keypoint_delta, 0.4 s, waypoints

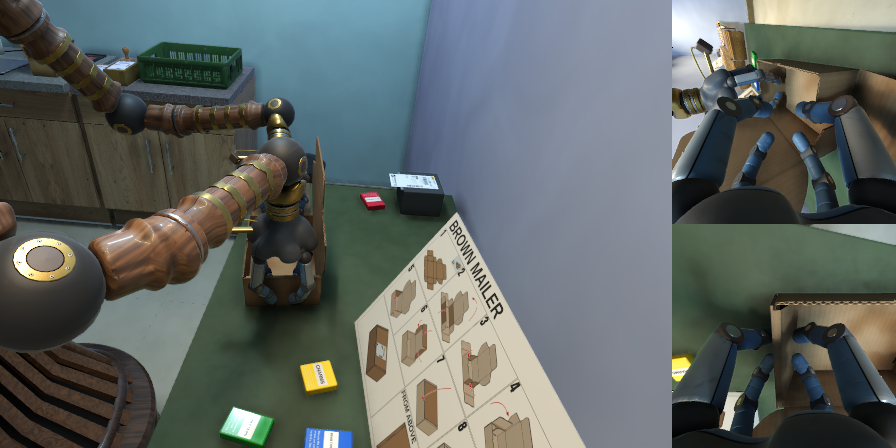R -68 615 682, 0 100 1, 63 0 77, 40, tips 0 -30 179, 30 0 179, 1 29 179, -30 0 179. L -89 548 874, 11 48 -87, -72 65 26, 52, tips 0 36 179, 35 0 179, 0 -36 179, -34 -1 179. Base. Camera 1453, 4 55 83, 100 -6 0

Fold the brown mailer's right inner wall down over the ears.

R501504496519500527480500479t500516492i478500489m499478489r523500489 L502510501494499499503496498t500501500i500500500m500500500r470519504 B500501500
